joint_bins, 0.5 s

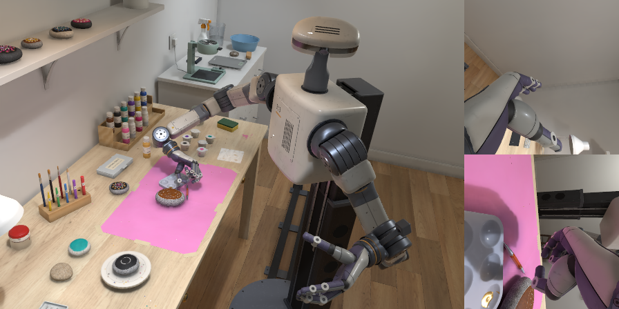R joints 14 62 -37 87 -64 95 7, 337 -308 48, 12 70 -70, -96 25 8, 7, tips 17 31 106, 18 63 108, 6 44 74, -10 40 66, -21 39 60. L joints -30 14 77 139 80 -56 94, 313 503 402, 91 -37 17, -41 -81 42, 96, tips 15 12 123, 21 -106 124, 4 -106 125, -13 -107 122, -28 -104 102. Torso joints 720. Base. Camera 717 1039 1030, -32 -80 -51, -94 33 8

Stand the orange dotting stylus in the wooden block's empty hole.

130 117 123 111 120 129 118 20 128 128 128 128 128 128 128 128 128 128 128 128 128 128 128 128 128 128 128 128 128 128 255 128 128 128 128 128 128 128 128 128 128 128 128 128 128 128 128 128 128 128
